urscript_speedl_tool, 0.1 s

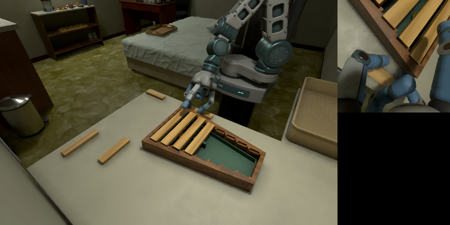R 107 467 611, -34 82 -46, -81 0 59, 29, tips 0 -24 157, 107 0 151, 0 24 158, 23 0 98. Base. Camera 507, -1 63 78, 100 1 0

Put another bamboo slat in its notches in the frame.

speedl(in_tool([-0.045, 0.003, 0.041, 0.00, 0.00, 0.00]), a=5)
rq_move(209)
set_thumb([0.000, 0.000, 0.000])
set_index([0.000, 0.000, 0.000])
set_middle([0.000, 0.000, 0.000])
set_ring([0.000, 0.000, 0.000])
set_base([0.000, 0.000, 0.00])
